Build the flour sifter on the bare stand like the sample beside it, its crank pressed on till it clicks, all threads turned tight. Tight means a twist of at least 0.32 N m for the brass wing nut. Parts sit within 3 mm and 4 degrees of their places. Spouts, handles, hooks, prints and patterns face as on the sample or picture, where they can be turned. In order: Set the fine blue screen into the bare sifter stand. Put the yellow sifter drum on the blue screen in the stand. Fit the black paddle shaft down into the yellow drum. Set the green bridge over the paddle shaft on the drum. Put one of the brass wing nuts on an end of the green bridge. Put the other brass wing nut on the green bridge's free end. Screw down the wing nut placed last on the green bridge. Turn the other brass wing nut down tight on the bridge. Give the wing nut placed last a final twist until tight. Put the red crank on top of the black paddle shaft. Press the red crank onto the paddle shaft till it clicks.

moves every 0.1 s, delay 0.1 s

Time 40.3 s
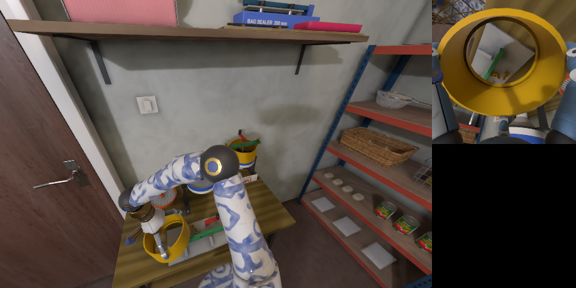C532 R447654329522597507466501594142t500407639i580546639m419546639e504553317

R526453505499501506500e541470468
R528454515499501507500
R528456521499501507500
R528459527498501507500t499517507i479489509
R527463532498501507500
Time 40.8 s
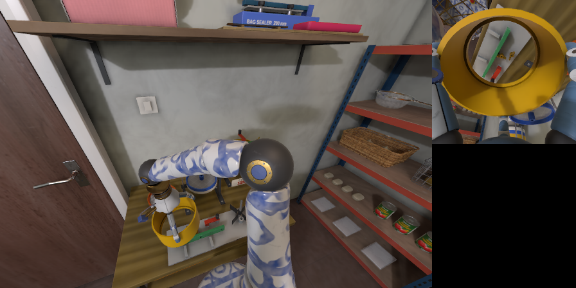C532 R459633335510599505467498595142t500407639i580546639m419546639e520541302

R526467536499501506500t499517507m526484510e520497489
R525469539500501505500t499517507
R524472541499501504500t499517507
R523474544499501503500t498517507
R520478546t498517507
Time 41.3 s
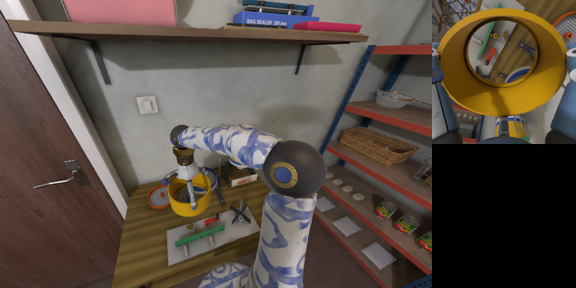C532 R473615357499600502469497595142t500407639i580546639m419546639e532541300

R518481548t498517507i480489508
R515485550t498517507m526483510
R512489552t498517507e498524540
R505496552t498517507e492528542
R500503550t498517507e485530540
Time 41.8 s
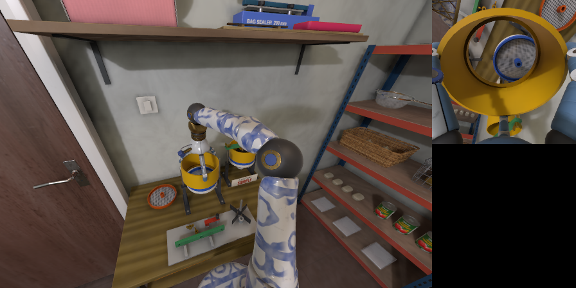C532 R480608384498600502469498595142t500407639i580546639m419546639e532552320

R494509539t498517507i480490509e483525531
R492512526t498517507
R493516513t498517507
R496520505t498517507
R499522501t498517507
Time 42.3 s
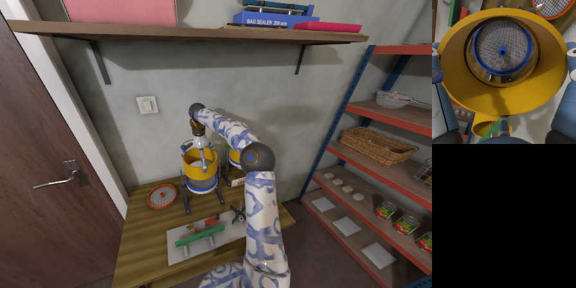C532 R477616396499600503469497595142t500408639i581546639m419546639e527561330

R500522500t498517507m525482510
R500514500t498517507
R500505499t498517507
Rt498518507
Rt498518507i480490508
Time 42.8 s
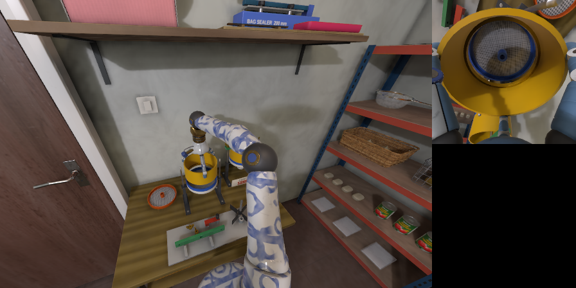C532 R477622396499600503469497595142t500408639i581546639m419546639e529561330

R500500500t498518507
R500507500t498517507
R500514499501500500500t498518507
R500514499t498518507
R500511499t498518507i481491508
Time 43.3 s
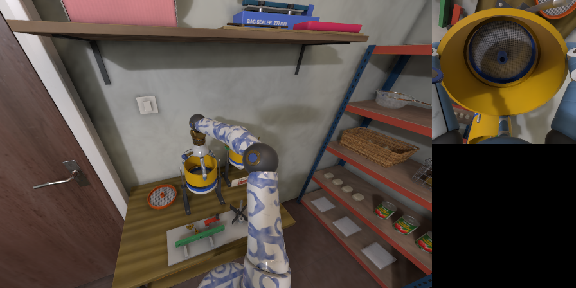C532 R477626396499600504469496595142t500408639i580546639m419546639e529562330

R500510500t498518507m526482510
R500509500t498518507
R500505500t498518507
Rt498518507
Rt497518507
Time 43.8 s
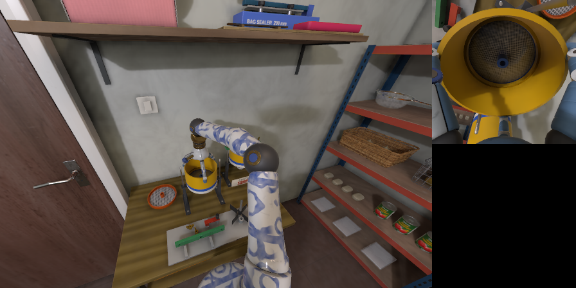C532 R477630396499600504469496595142t500408639i580546639m419546639e530562331

Rt497518507
Rt497518507
R500495500t497518507i482491508e503501501
R500491500t497518507
R500488500t497518507
R500488500t497518507
R500492500t497518507
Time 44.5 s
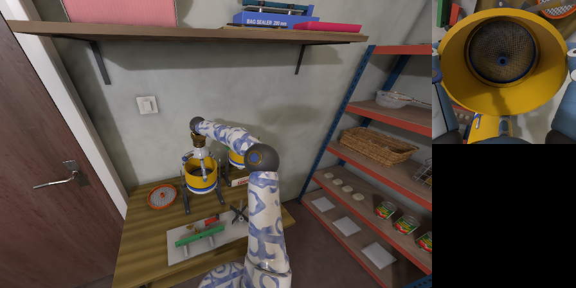C532 R477627396499600504469496595142t500408639i580546639m419546639e530562331

Rt497518507
Rt497518507
Rt497518507
R500500500t497518507i483491508
R500505499t497518507
R500509499t497518507
R500511499t497518507
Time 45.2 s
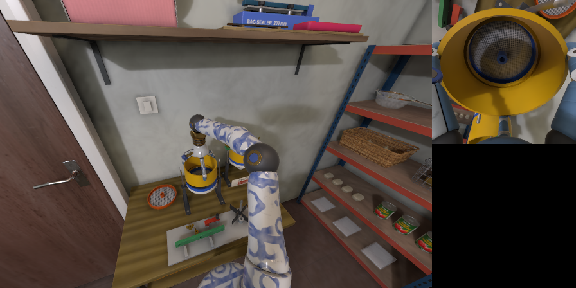C532 R477627396499600504469496595142t500408639i581546639m419546639e530562331

R500510500t497518507
R500506500t497518507
Rt497518507
Rt497518507m527482510
R500500500501500500500t497518507
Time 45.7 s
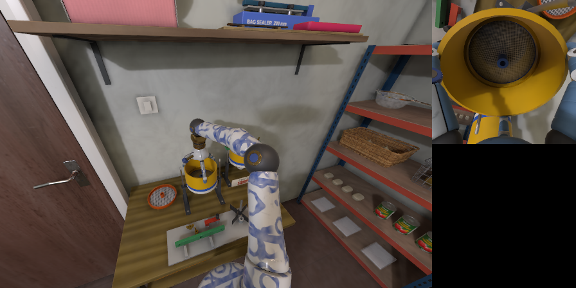C532 R477630396499600504469496595142t500408639i581546639m419546639e530563331

Rt497518507
Rt497518507i483492507
Rt497518507
R500495500t497518507m526481510
R500491500t497518507i483492508
R500488500t497518507
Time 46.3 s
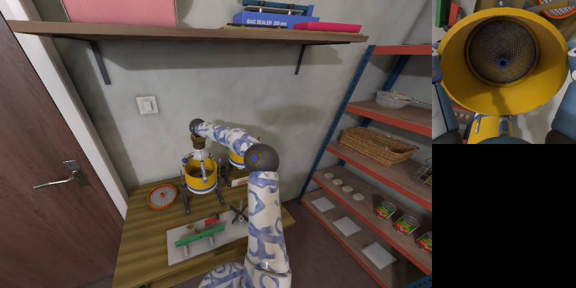C532 R477630396500600504469496595142t500408639i581546638m420546639e530562331

R500489500t497518507
R500492500t497518507
Rt497518507
Rt497518507
Rt497518507
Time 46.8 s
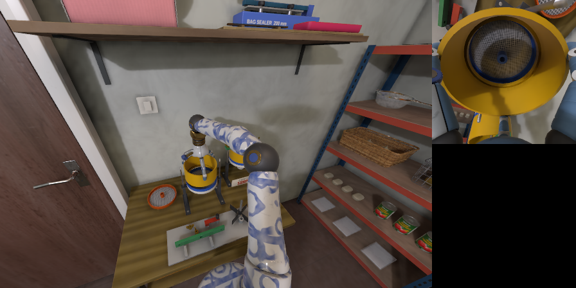C532 R477625396499600505469495595142t500408639i581546638m420546639e529561330

R500501500t497518507i483493508
R501505499t497518507
R501509499t497518507
R501510500t497518507
R500510500t497518507
R500506500t497518507
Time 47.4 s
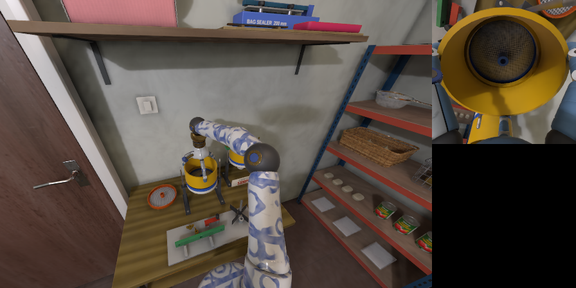C532 R477629396499600505469495595142t500408639i581547638m420546639e530562330

Rt497518507
R500501500500500500500t497518507
Rt497518507
R500501500500500500500t498513506i487495506m519486509
Rt499504502i496498502m506495504
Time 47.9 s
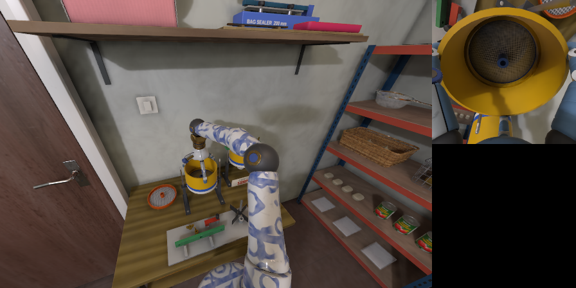C532 R477630396500600504469497595142t500408639i581547638m420546639e530562331

Rt500499500i501500500m499500500
Rt500499499i501500499m499500499
Rt500499498i501501499m500500499
Rt500498498i502501499m499500499
Rt500493495i506504497m495503497
Rt500490493i508505494m490506494
Ri506504496m492505495
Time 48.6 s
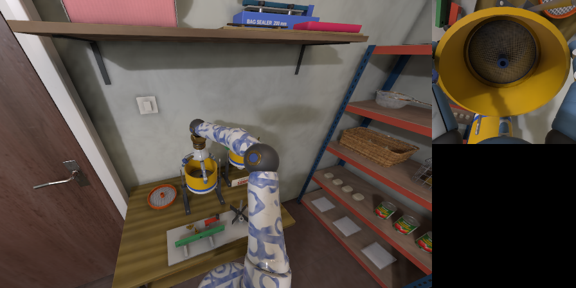C532 R478630396500600504469496595142t500401634i588550635m414549635e530562331

hold
Rt500498499
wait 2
R500496500
R500491500
R500488500
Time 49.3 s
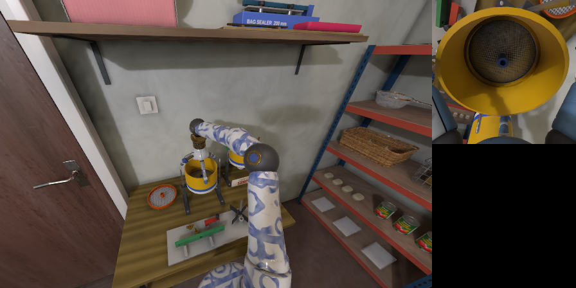C532 R478629396500600504469496595142t500394630i592553631m408553631e530562331

R500487500
R500486500e500500499
R500485500t500503502i498499501m502499501
R501487499t500508507i493496505m507496505
R501487499t500511510i490494508m510494508
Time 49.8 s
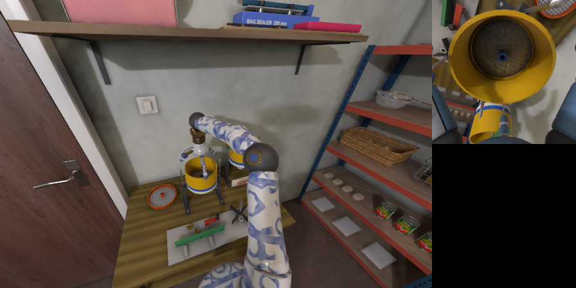C532 R477622396499600504469496595142t500396631i591552632m409553632e529561330

R503488498t500511509i490494508m510494508
R505489497t500512508i492495506m508496506
R509490496t500513507i490495506m509495506
R511491494t500510506i488493507m512493507
R514492492t500508503i490494505m511493505
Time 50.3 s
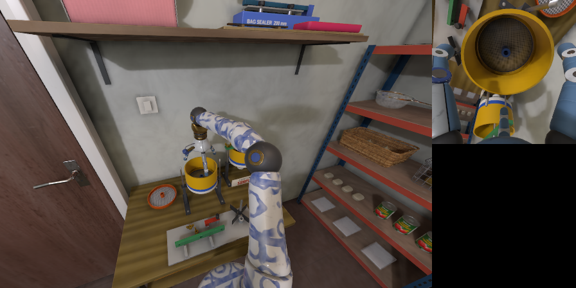C532 R480616394500600504469496595142t500415645i577544643m423545642e530559328

R517493491t500506501i492495503m510494503
R519494490t500505500i491495501m509495501
R520496489t500504499i489494500m510494500
R521497489t500505500i490494500m510494500
R521498489t500509500i490494500m510494500e515493486
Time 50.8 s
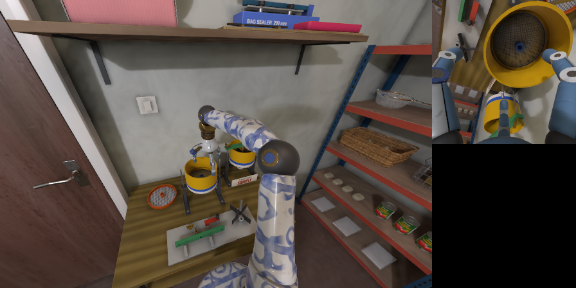C532 R491613389500600504469496595124t500426647i559534647m442534647e537552319

R521500489t500510500i490494500m510494500
R521501489t500509500i490494500m510494500
R521502489t500508500i490494500m510494500
R521503489500499500500t500508500i490494500m510494500
R520504489500497500500t500508500i490494500m510494500
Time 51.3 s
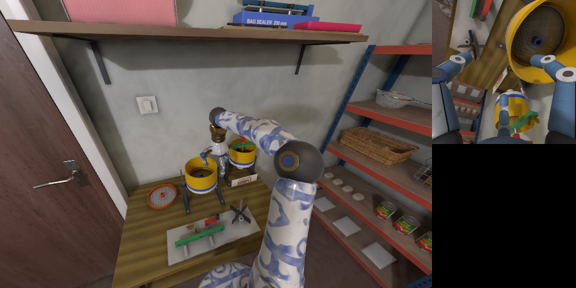C532 R501614384499600504469496595095t500439647i546526647m455526647e543549312

R520505489499494499500t500509500i490494500m510494500
R520506489499492499500t500509500i489494500m511494500
R520507490499491500500t500509500i489494500m511494500
R520508490499490500500t500510500i489494500m511494500
R519509490499489499500t500512500i489494500m511494500e513500490
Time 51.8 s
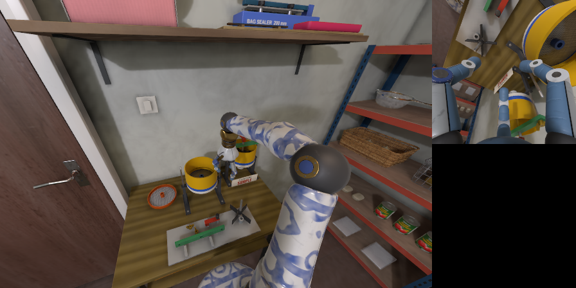C532 R512618377499600503455497589058t500454647i528516647m472516647e549546303

R518510490499488499500t500512500i490494500m510495500
R518511490499487499500t500513500i495497500m505497500
R518512491499487499500t500513500i496498500m503498500
R517513492499486500500t500513500
R516515492499486500500t500507497i489494495m511494495
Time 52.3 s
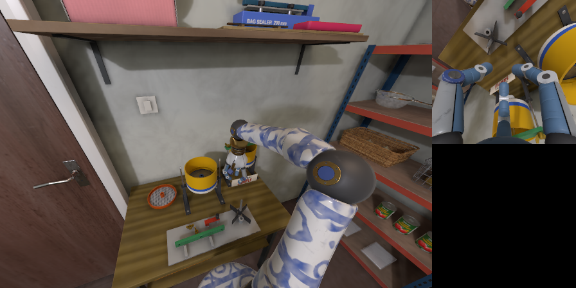C532 R522624372500600502436498577030t500475647i519511647m481511647e555546298

R515516492500487499500t500502500i499499500m501499500
R514517493500488499500t500501501
R513519493499488500500t500501501
R511520495499488500500
R509521496499489499500i501501500m499501500e514508504
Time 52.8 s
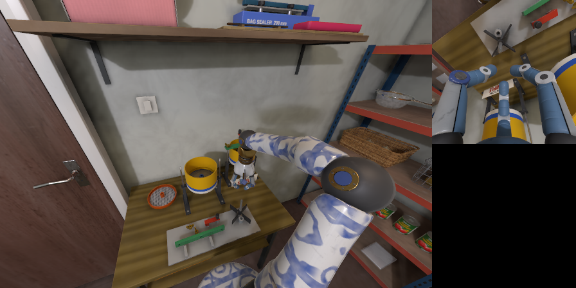C532 R529633369499600501420499560025t500479647i517510647m482510647e561548296

R506521497499490499500
R505521497500492500500
R503520498500494500500
R502518499500496500500
R500516500500497500500
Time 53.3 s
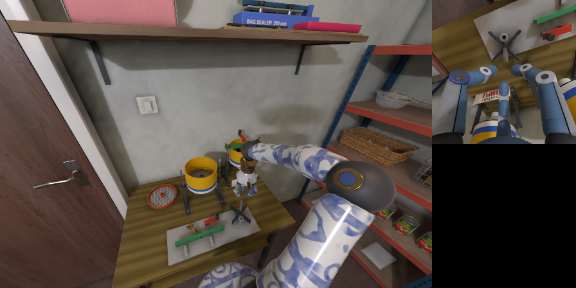C532 R531644367500600500412500548026t500479646i518511647m482511647e566553300

R500513500
R500510500
R500507500
R500504500
hold
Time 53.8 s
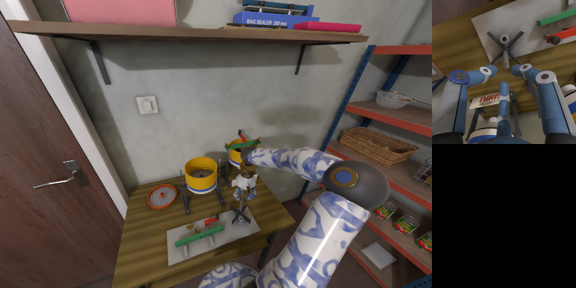C532 R531649367500600500412500547026t500479646i518511647m482511647e567554301

hold
hold
R499510499
R497520498500499500500
R497528498e505511513
R498531499500499500500e506514515
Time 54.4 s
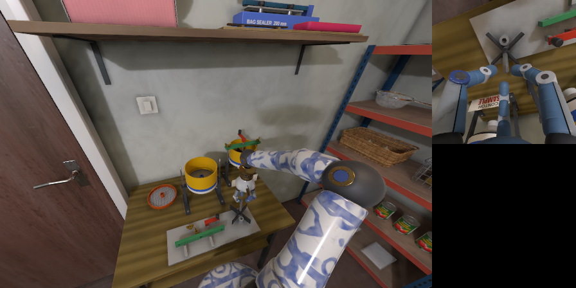C532 R530655367500600500411500546026t500479646i518511647m482511647e568556305

R499533500
R500531500
R500525499
R500518500
R500513500
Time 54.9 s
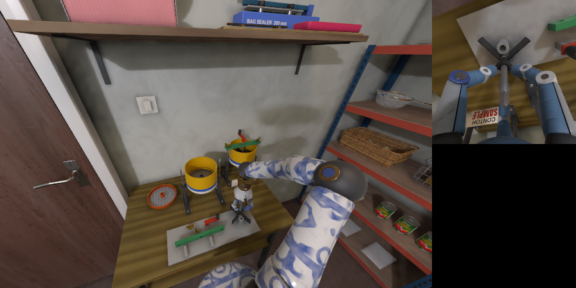C532 R530669366500600500411500546026t500479646i518511647m482511647e569561311

R500509500
R500505500
hold
hold
Rt500502500i498498500m503498500
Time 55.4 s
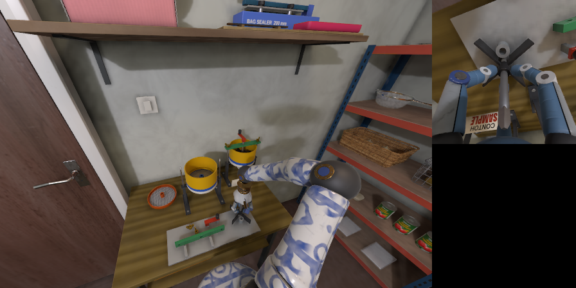C532 R530674367500600500411500546026t500479646i518511647m482511647e569563313

Rt500505500i496497500m504497500
Ri496497500m504497500
Rt500505500i495498500m505497500
Rt500505500i495498500m505498500
Rt500505500i495498500m505498500
Rt500505500i495497500m505497500
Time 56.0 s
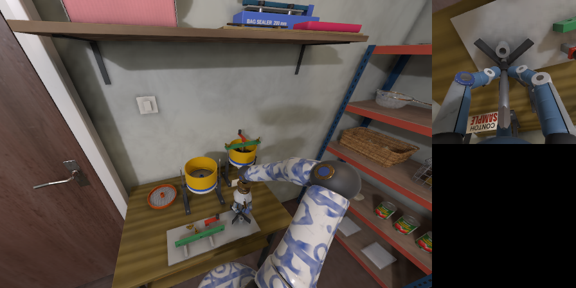C532 R530673367500600500411500546013t500486647i512507647m488507647e569563313

Rt500501500i498499499m502499499
Rt500504498i494496496m506496496
Rt500506496i491494494m509495494
Ri491495495
hold
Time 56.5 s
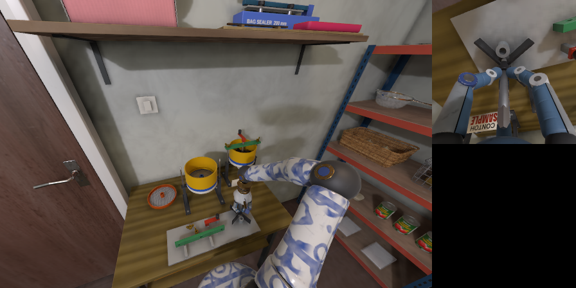C532 R530674367500600500411500546008t500488647i510506647m490506647e569563313

hold
R500487500
R500473500500501500500e500490487
R500461500500504500500
R499453500499507500500
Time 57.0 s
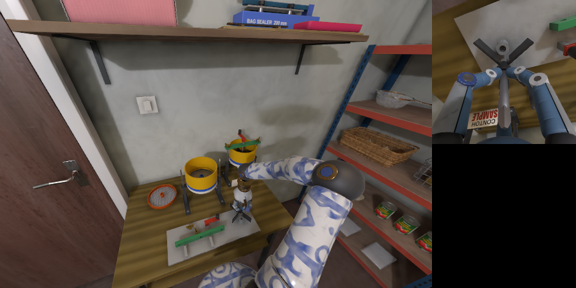C532 R530668367500600500411500546008t500488646i510506647m490506646e569561310

R495447502499511500500
R492445503499513500500e486481482
R490445505499515500500e485484485
R488445507499516500500
R483447509499517500500
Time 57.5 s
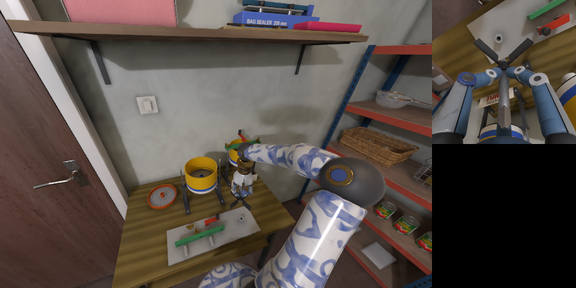C532 R527639368500600499424500565008t500488646i510506647m490506646e560549299

R480449511500516500500
R476451513500515500500
R472454515499513500500e482499515
R467458518499509501500e483505524
R464463521500506501500e481509529
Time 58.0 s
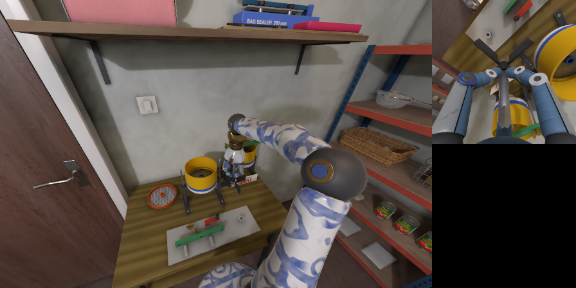C532 R514613375500600499444501583008t500488646i510506647m490506646e549547304

R460469522500503500500e476512534
R456474524e471516538
R453483526e465520540
R453492527
R456502525500501500500
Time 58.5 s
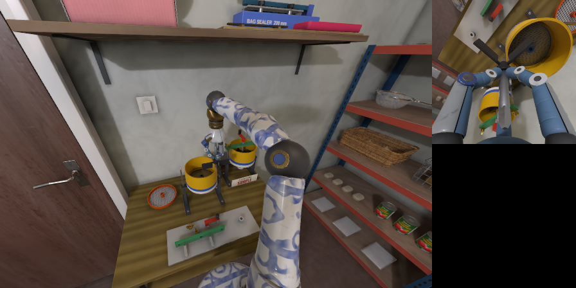C532 R495599386500600498447502585008t500488646i510506647m490506646e537553319

R461512522
R474520515
R486527508
R495534503
R499539501
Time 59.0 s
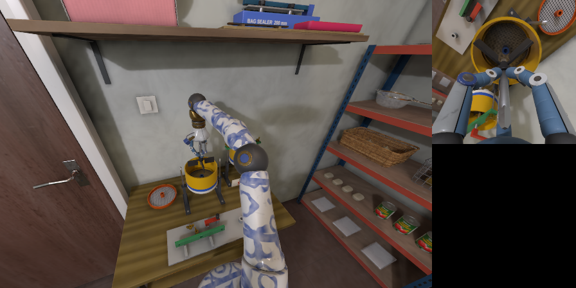C532 R478606395500600498447502585008t500488646i510506647m490506646e523563332

R500536500e515503503
R500528500e512504503
R500515500
hold
hold
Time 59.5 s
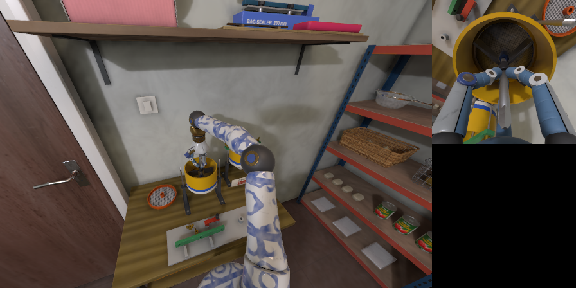C532 R477622395500600498447502585008t500488646i510506647m490506646e528565333

hold
hold
hold
R500506501501500500500
R500513501502500500500
R501515501
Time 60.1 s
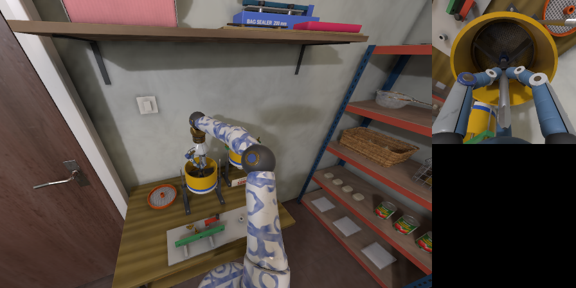C532 R477625396500600499447500585008t500488646i510506647m490506646e529565333

R501514501
R500514500500500501500m507495496
R500513500
R500508500
hold
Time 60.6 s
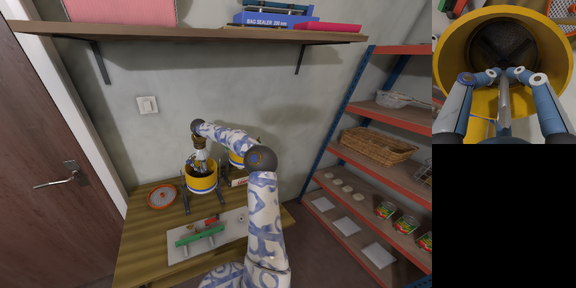C532 R477632396499600500447500585008t500488646i510506646m490505646e531565334

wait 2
Rt500503499i496498498m504498498
Rt500500501i499500500m501500500
Rt500499500i501500500m499500500
Rt500498500i502501500m499501500
Rt500498499m498501500
